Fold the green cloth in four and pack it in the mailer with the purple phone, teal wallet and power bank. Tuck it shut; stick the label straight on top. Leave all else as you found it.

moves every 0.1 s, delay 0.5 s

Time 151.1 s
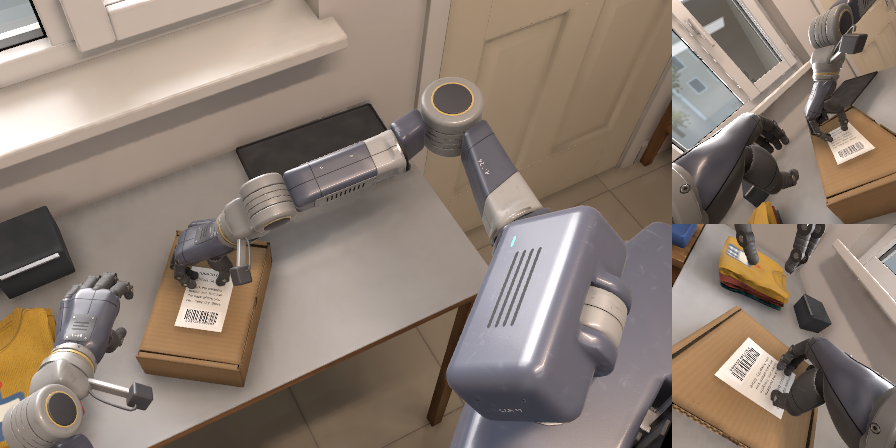C555 R444763407498600499400498507030t515524624i524569625m506569625r490540566l478539560e541704442 L420739378504586550493550414040t515481624i521426625m504426625r487425622l472424609e445743270

R503503503500503498500
R505496502500507498500
R503492493500507499500e495488497
R499490476i500499500m499499500
R497494464m499498499
R495500461i500498499m499497499
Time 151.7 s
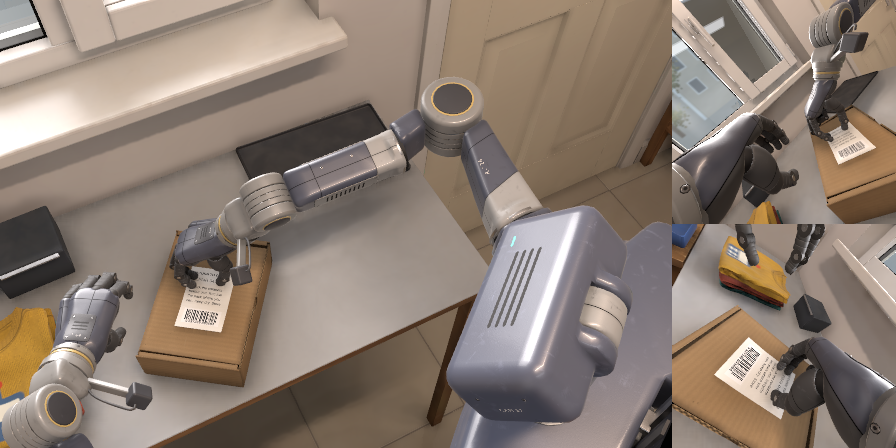C555 R444763407498600500400498507031t515524624i524569625m507570625r490540566l478539560e541704442 L420739379504586550493550414040t515481624i521426625m504426625r487425622l472424609e445743270

R496506471
R499510487m500499500
R501509498500500500500e496503498
Re498500499
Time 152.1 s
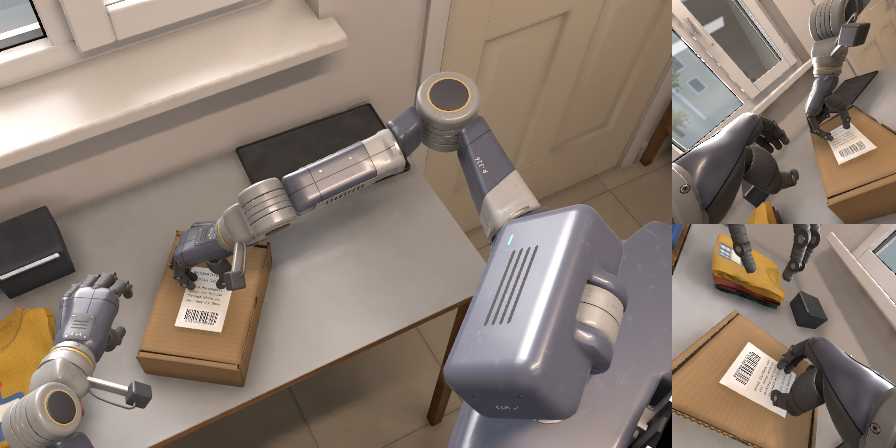C555 R444761403499600499401500515033t515524624i524571626m507572626r490540566l478539560e538701440 L419739379504587550493550414040t515481624i521426625m504426625r487425622l472424609e444743270

R502498501
R501490501
R504480502500500501500t500495500i500505500m500505500
R511473503501500503500e512487505
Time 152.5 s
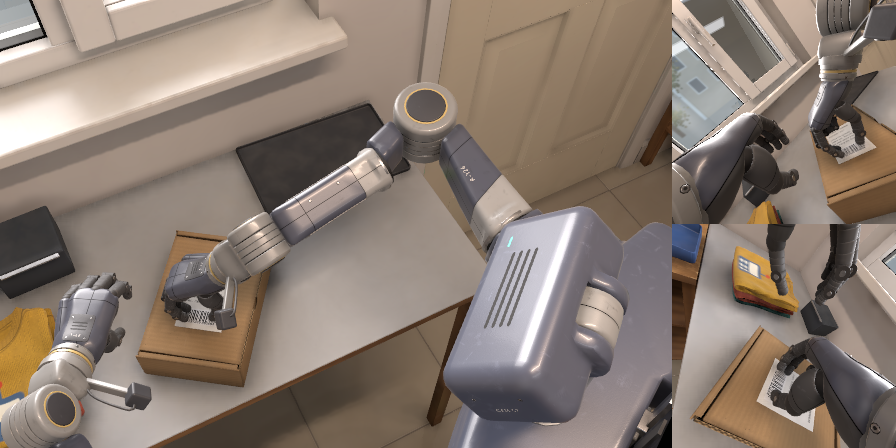C555 R442763391500600500401500515030t515524624i524569625m506569625r490540566l478539560e531702436 L419739379504586550493550414040t515481624i521426625m504426625r487425622l472424609e444743270

R521471506501500507500e524485510
R532473510501500511500e540487516
R537475512502500512500e547492517
R536477511502500512500e546496513
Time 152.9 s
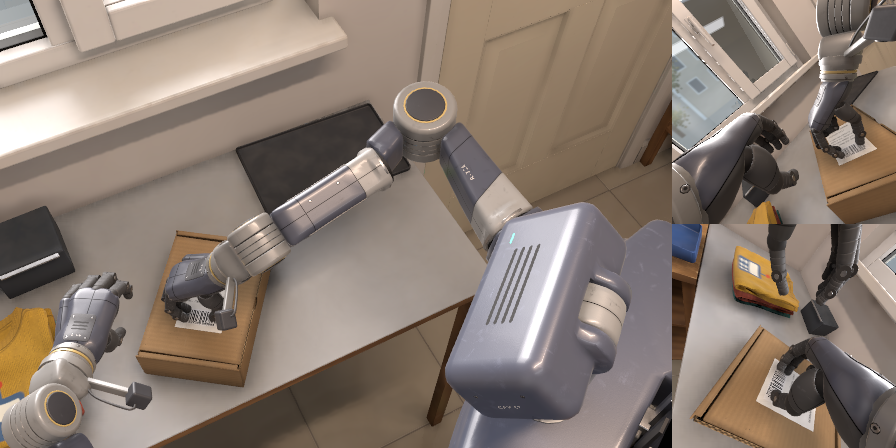C555 R442762391500600500401500515030t515524624i524569625m506569625r490540566l478539560e531701436 L419739379504586550493550414040t515481624i521426625m504426625r487425622l472424609e445742270

R531481510502500510500
R525485507501500508500
R518489505501500506500
R513492504501500504500
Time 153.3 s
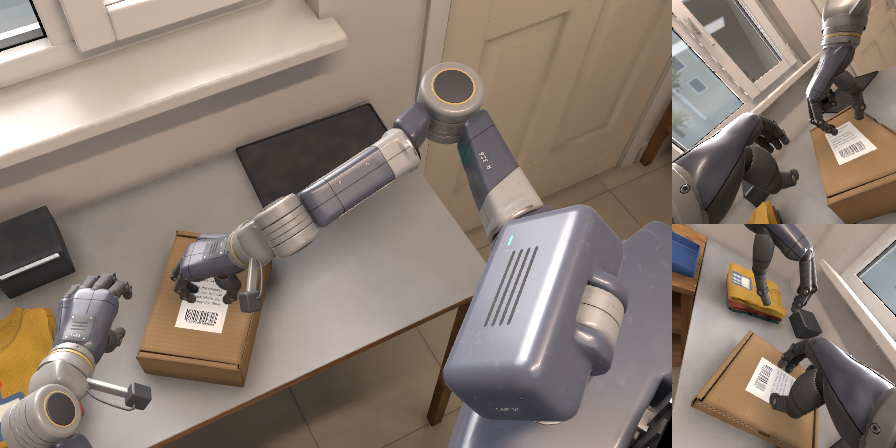C555 R450750394489599501402489515040t515519624i524574625m506574625r490540566l478539560e542694441 L419739379504586550493550414040t515481624i521426625m504426625r487425622l472424609e445743270

R508495502500500502500
R504498501500500501500
hold
hold
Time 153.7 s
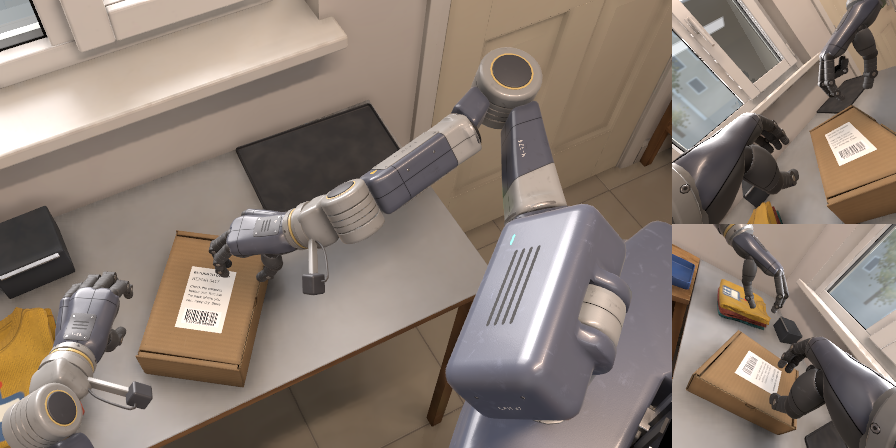C555 R463741398473596504405473515040t515519624i524574625m506574625r490540566l478539560e561694446 L420739379504586550493550414040t515481624i521426625m504426625r487425622l472424609e445743270

hold
hold
hold
hold
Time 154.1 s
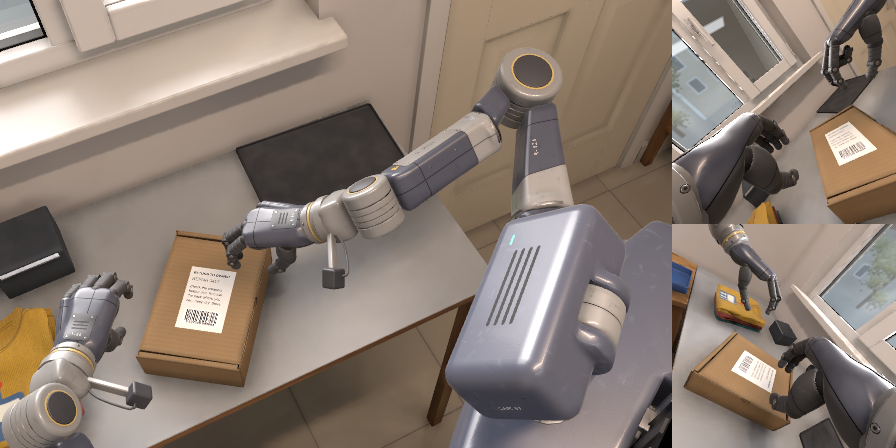C555 R467739400469595504406469514040t515519624i524574625m506574625r490540566l478539560e567695446 L420739379504586550493550414040t515481624i521426625m504426625r487425622l472424609e445743270

hold
hold
hold
hold
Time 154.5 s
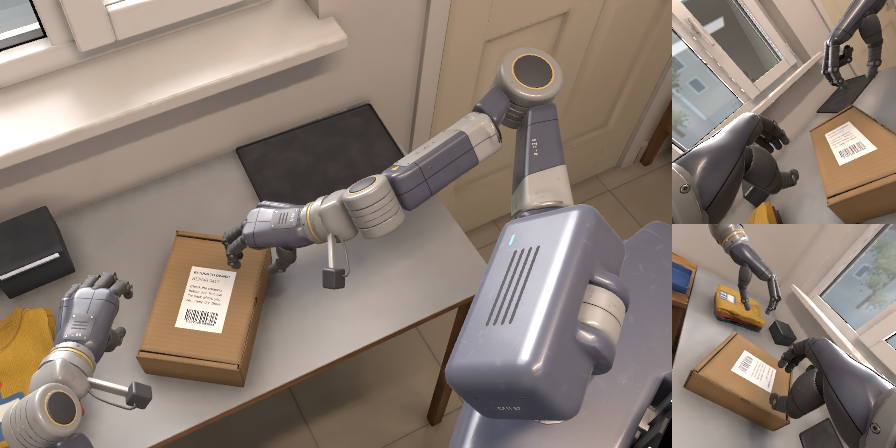C555 R467739400469595504406469514040t515519624i524574625m506574625r490540566l478539560e567695446 L420739379504586550493550414040t515481624i521426625m504426625r487425622l472424609e445743270

hold
hold
hold
hold
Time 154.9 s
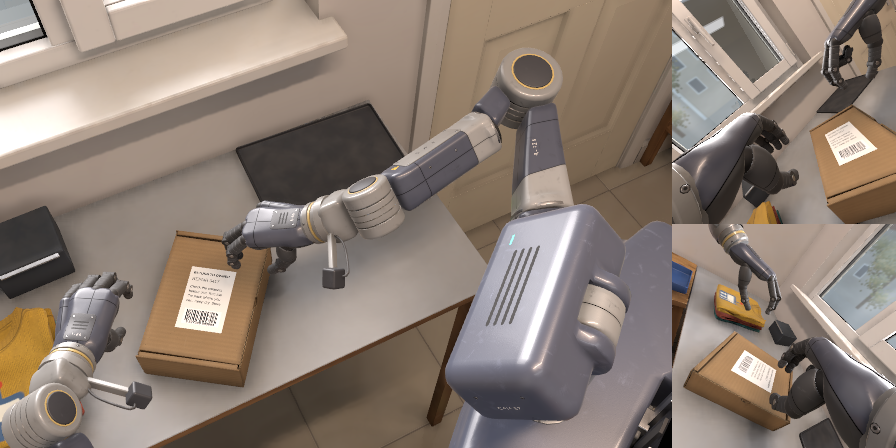C555 R467739400469595504406469514040t515519624i524574625m506574625r490540566l478539560e567695446 L420739379504586550493550414040t515481624i521426625m504426625r487425622l472424609e445743270

done
